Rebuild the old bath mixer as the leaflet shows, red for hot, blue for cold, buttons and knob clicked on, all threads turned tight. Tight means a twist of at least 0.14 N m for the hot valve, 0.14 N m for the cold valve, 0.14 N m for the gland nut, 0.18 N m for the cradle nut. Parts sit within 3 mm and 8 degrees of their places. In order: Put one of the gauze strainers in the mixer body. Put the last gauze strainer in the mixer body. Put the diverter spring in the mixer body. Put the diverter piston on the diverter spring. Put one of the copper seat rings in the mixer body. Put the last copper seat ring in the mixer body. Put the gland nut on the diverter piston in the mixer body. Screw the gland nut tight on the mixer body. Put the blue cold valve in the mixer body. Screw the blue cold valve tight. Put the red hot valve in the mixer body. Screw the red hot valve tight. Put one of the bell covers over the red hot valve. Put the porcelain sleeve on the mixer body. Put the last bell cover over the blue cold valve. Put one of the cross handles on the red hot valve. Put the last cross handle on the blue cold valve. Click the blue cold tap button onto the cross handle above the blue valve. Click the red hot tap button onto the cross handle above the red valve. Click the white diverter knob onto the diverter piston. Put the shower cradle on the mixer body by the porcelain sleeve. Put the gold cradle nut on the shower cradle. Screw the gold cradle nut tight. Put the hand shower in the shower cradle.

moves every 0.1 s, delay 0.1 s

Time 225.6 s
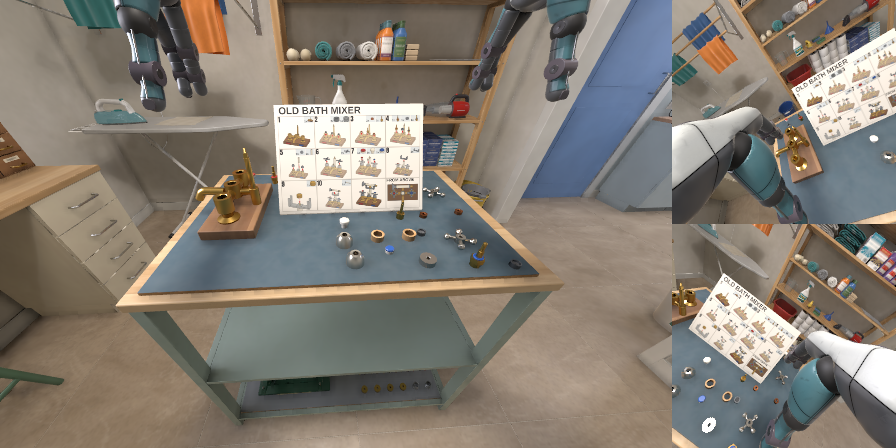C536 R568506349500600501482499598119t521486652i530630654m506630655e656516277 L447506336500600500517500402119t521514652i530370654m506370654e357497260

hold
R500498500 L500499500
R500495500e498500503 L500495499e501503505
R500490499e497499506 L500490499e502504509
R500486499e497495506 L500486499e503501510
R500483499e497490505 L500482500e503495508
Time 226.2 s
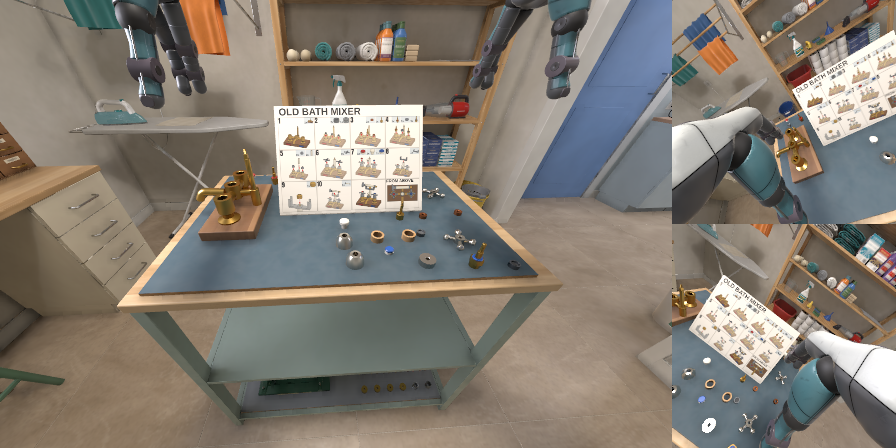C536 R568505350499600501482499598119t521486652i530630654m506630655e655518279 L447505337500600501517500402119t521514652i530370654m506370654e358499262

R500479499e497486504 L500479499e504491506
R500475500e495485506 L501475499e505489507
R500473500e494484507 L500474500e506488507
R500477500501500500500e496485505 L500476501501500500500e505487505
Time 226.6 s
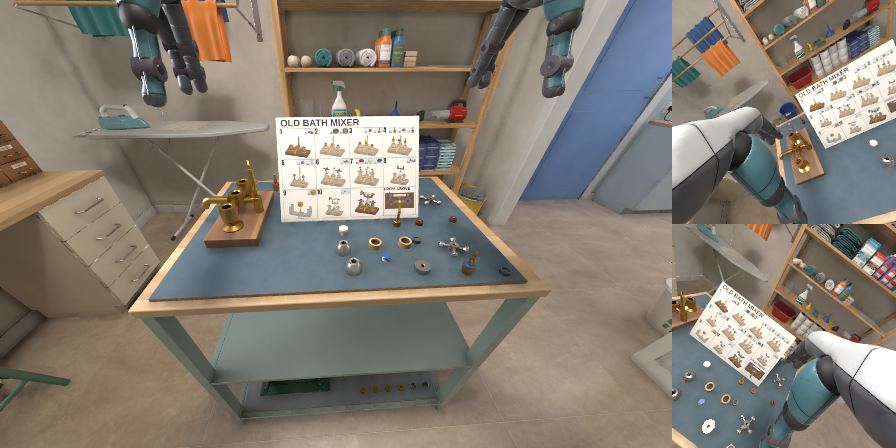C536 R568504351499600501482499598119t521486652i530630654m506630655e653521283 L447505338500600500517500402119t521514652i530370654m506370654e359504267

R500479500e497484502 L500479500e503486503
R500477500e497481502 L501477500e504484503
R500477500e497481502 L500477500e504484503
R500478500e497481502 L500479500e503484502
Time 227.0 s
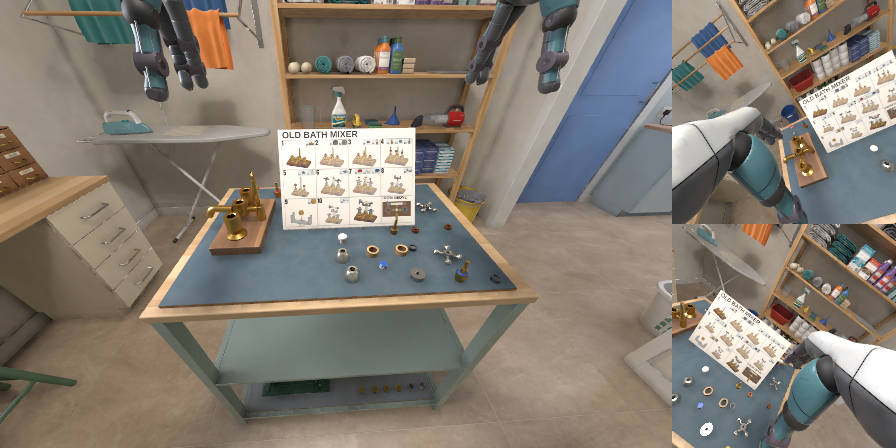C536 R568503354499600502482498598119t521486652i530630654m506630655e651522286 L446504341501600501517501402119t521514652i530370654m506370654e360507271

R500478500e497480501 L500478500e503482501
R500478500e497481502 L500478500e504483502
R500479499e498482501 L500479499e503484502
R500477500e498480501 L500477500e503482501
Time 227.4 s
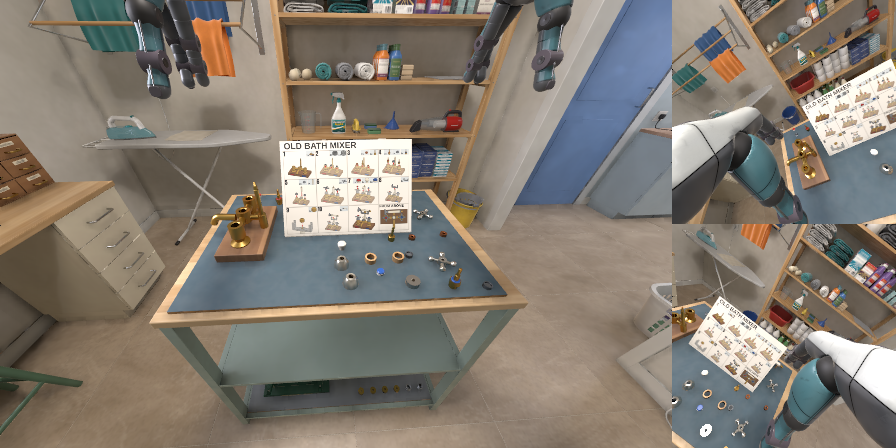C536 R567503356499600501482498598119t521486652i530630654m506630655e650524289 L446503343500600501517501402119t521514652i530370654m506370654e361509273

R500476500e498478500 L500475500e503480501
R500474499e497477500 L500474500e504479501
R500478499e498479499 L500478499e503481500
R500480500e499481499 L500480499e502483499
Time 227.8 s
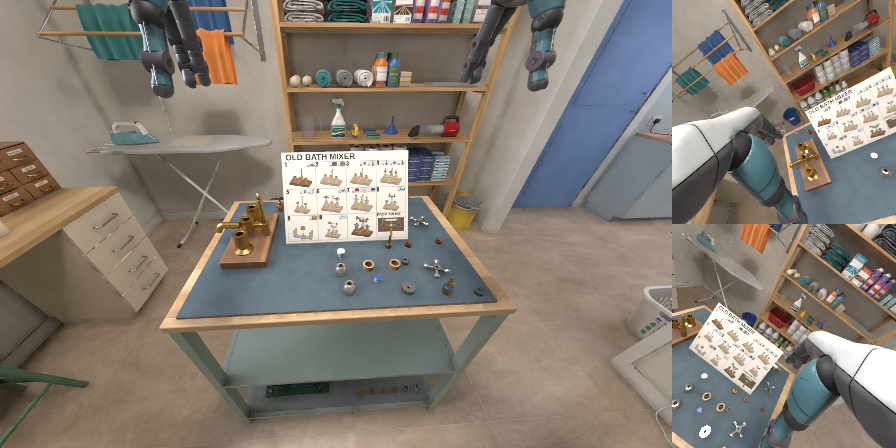C536 R567503358499600501482498598119t521486652i530630654m506630655e649525292 L446503345501600501517501402119t521514652i530370654m506370654e362511276

R500480500e499482499 L500480499e503483500
R500476499e498479499 L500477500e503480499
R500476499501500500500e499477497 L500477500e503479498
R500478499e499479497 L500478499501500500500e503481498
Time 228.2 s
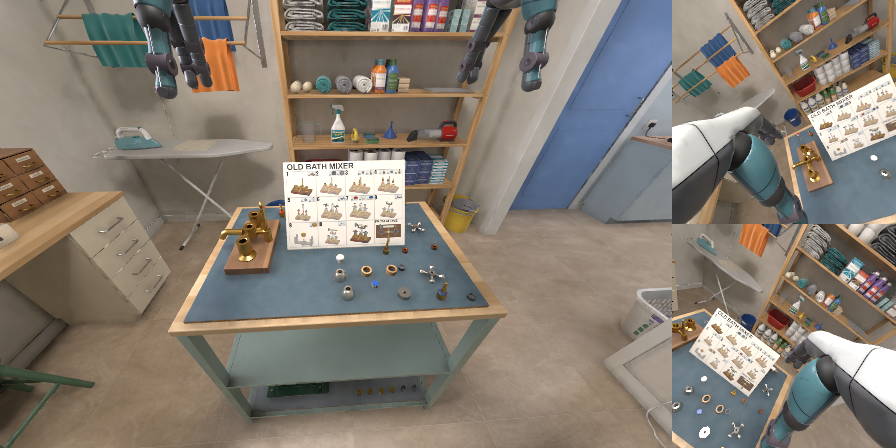C536 R567504360499600502482498598119t521486652i530630654m506630655e647526294 L445504347500600501517501402119t521514652i530370654m506370654e363513279

R500480499e499481497 L500480499e502484498
R500478499e499479497 L501478499e504481497
R500478500e500477495 L500477500e504478496
R500478500e500477495 L500478499e504479495
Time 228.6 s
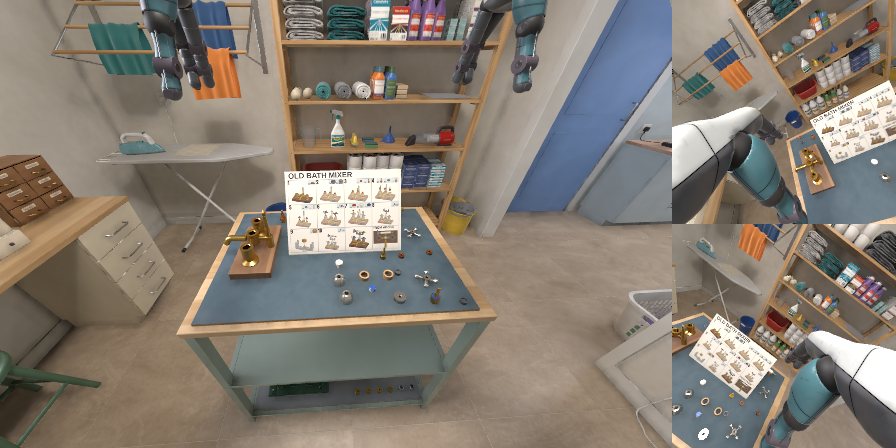C536 R566504363499600502482498598119t521486652i530630654m506630655e646526296 L445505350501600502517502402119t521514652i530370654m506370654e363514281

R501478499e499477494 L500479499e504480495
R500476499e499475493 L501477499e505478494
R500478499e499476492 L500478500e505479493
R500479500e498476492 L500478500e506480493
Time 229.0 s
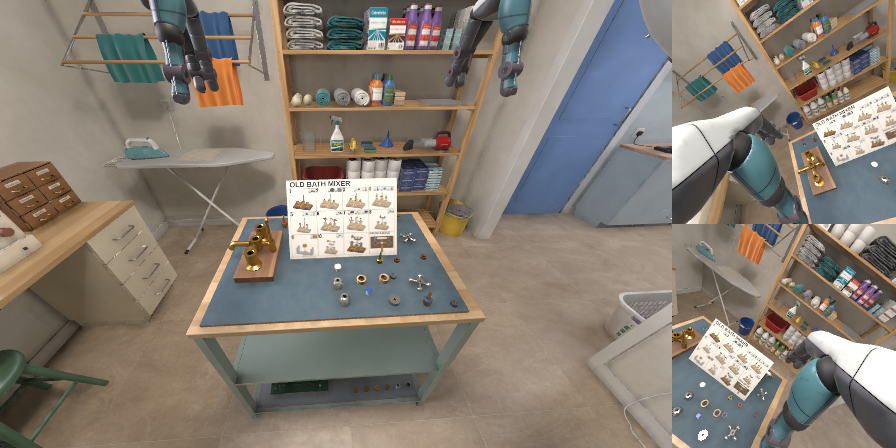C536 R565506369499600502482498598119t521486652i530630654m506630655e645529301 L444507356501600502517502402119t521514652i530370654m506370654e364518285

R500481501e498477491 L500481501e507482492
R500485502e499479489 L500486501e507485490
R500490502500500500500e499482489 L499491502e506488489
R499496503499500500500e498489493 L499496503499500500500e506496495
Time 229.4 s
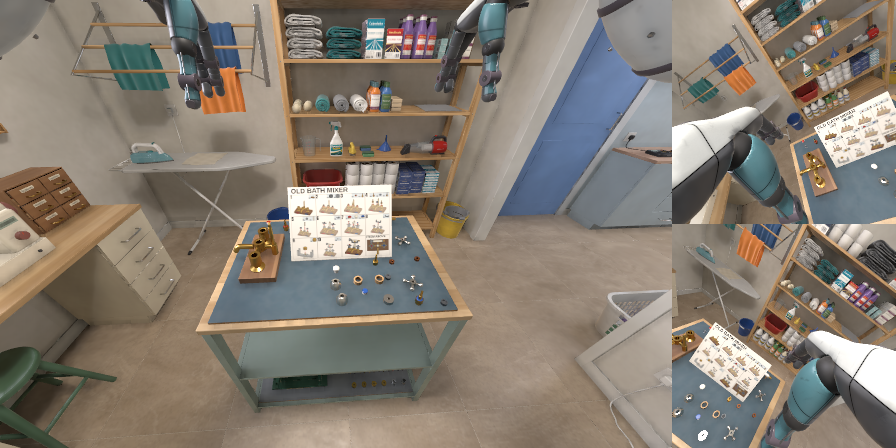C536 R563510379499600502482498598119t521486652i530630654m506630655e642531306 L442510366500600502517502402119t521514652i530370654m506370654e365522291

R499503504e497498499 L499503504e506505502
R499504504 L500505504499500500500e504507505
R500500503500500500500 L500500503
hold
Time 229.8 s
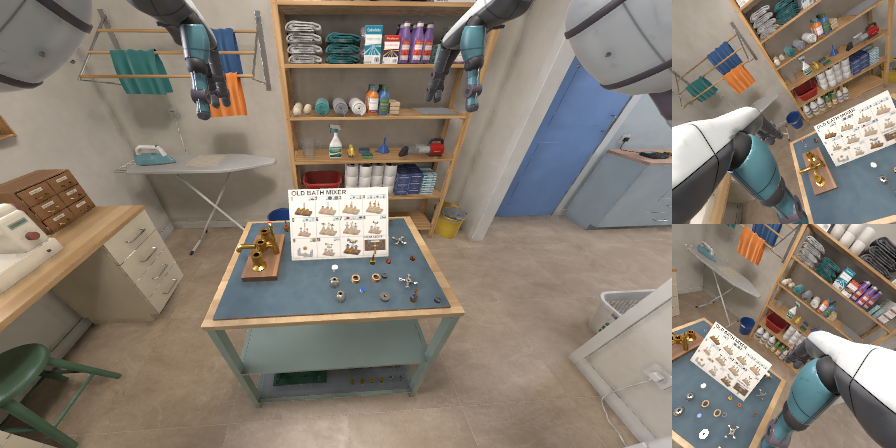C536 R562515385500600500482500598119t521486652i530630654m506630655e641533310 L441515372501600500517500402119t521514652i530370654m506370654e366527296

hold
hold
hold
R499499500
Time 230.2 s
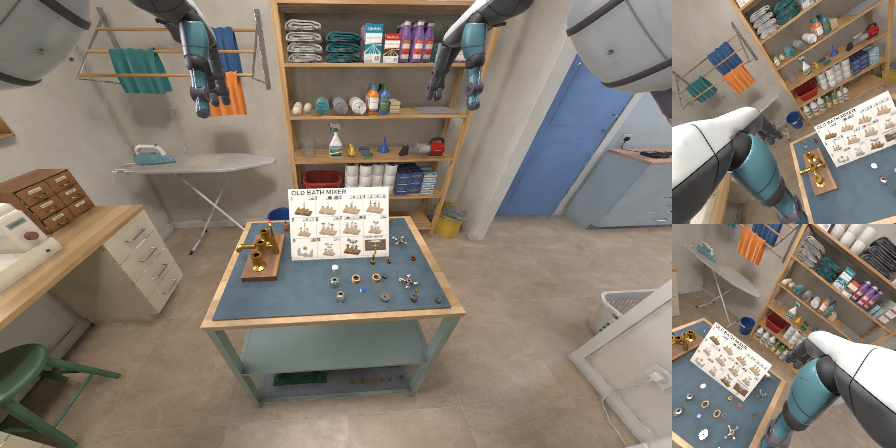C536 R562514385500600500482500598119t521486652i530630654m506630655e641533310 L441515372501600500517500402119t521514652i530370654m506370654e366527295

R497500501500500502500
R494501500499501504500
R492502499498501505500e501500499
R489502498497501507500e502499498
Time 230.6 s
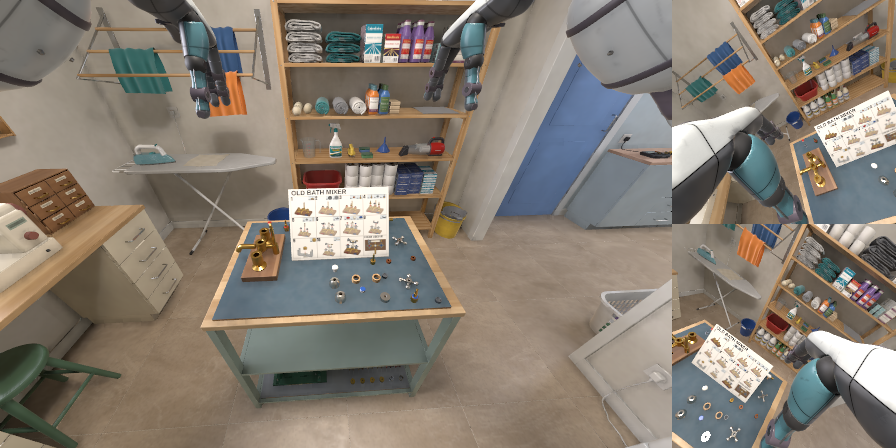C536 R561514385497600500483500598119t521486652i530630654m506630655e641533310 L441515372501600500517500402119t521514652i530370654m506370654e366527295

R487502498497501509500e503500497
R484503498496501511500e502501498
R481504498495502513500e502502498
R478504497493503515500e503502497
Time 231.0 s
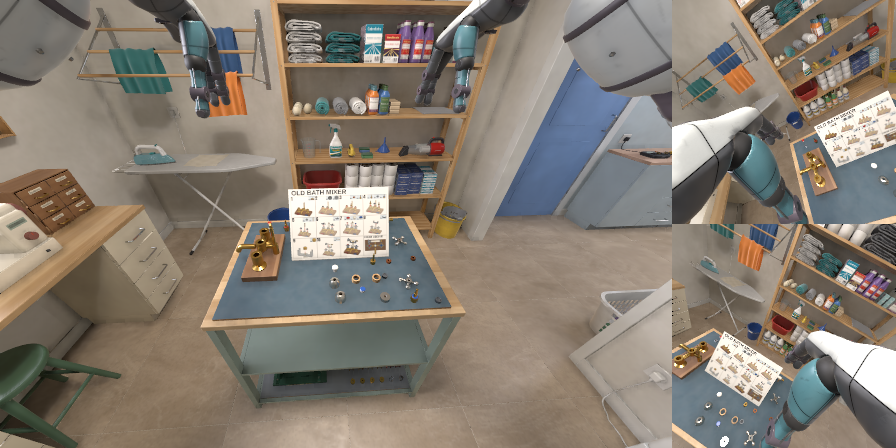C536 R555516384485599495484502599119t521486652i530630654m506630655e641533309 L441514372501600500517500402119t521514652i530370654m506370654e366527295

R476503496492503517500e503502497
R474501495490504519500e503502497
R473500495488505521500e504502496
R472499494486506522500e505503495
